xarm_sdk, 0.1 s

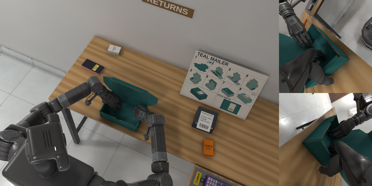R 554 -133 841, 50 -2 -86, -3 100 -4, 49, tips 14 15 124, 21 79 126, 4 78 125, -13 79 122, -28 81 110. L 535 68 824, 21 13 -97, 5 99 14, 73, tips 15 0 125, 21 -87 125, 4 -90 125, -13 -85 122, -27 -87 109. Base. Camera -139 -363 2257, 49 19 -85, 43 -90 5
right.set_servo_cartesian([554.4, -132.8, 841.5, -177.6, 30.0, -177.3])
right.set_gripper_position(431)
right.move_thumb(14.0, 15.1, 124.5)
right.move_index(20.6, 79.2, 125.6)
right.move_middle(4.3, 78.2, 125.5)
right.move_ring(-12.9, 79.0, 121.9)
right.move_little(-27.5, 80.5, 109.7)
left.set_servo_cartesian([535.2, 68.3, 824.5, 171.5, 11.5, 175.6])
left.set_gripper_position(648)
left.move_thumb(15.1, -0.4, 124.6)
left.move_index(20.6, -87.3, 125.1)
left.move_middle(4.1, -89.8, 125.4)
left.move_ring(-12.8, -84.9, 122.0)
left.move_little(-27.1, -87.0, 109.2)
base.move(0.0, 0.0, 0.0)

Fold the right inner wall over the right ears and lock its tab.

right.set_servo_cartesian([554.5, -133.8, 840.7, -177.6, 30.1, -177.4])
right.set_gripper_position(439)
right.move_thumb(14.2, 14.3, 124.6)
right.move_index(20.6, 79.1, 125.7)
right.move_middle(4.4, 78.6, 125.7)
right.move_ring(-12.8, 79.9, 122.0)
right.move_little(-27.7, 81.6, 109.6)
left.set_servo_cartesian([535.5, 68.4, 818.5, 170.5, 11.5, 175.6])
left.set_gripper_position(649)
left.move_thumb(14.6, -2.0, 124.8)
left.move_index(21.4, -91.2, 125.3)
left.move_middle(4.1, -89.6, 125.4)
left.move_ring(-12.8, -84.7, 122.0)
left.move_little(-27.3, -87.5, 109.6)
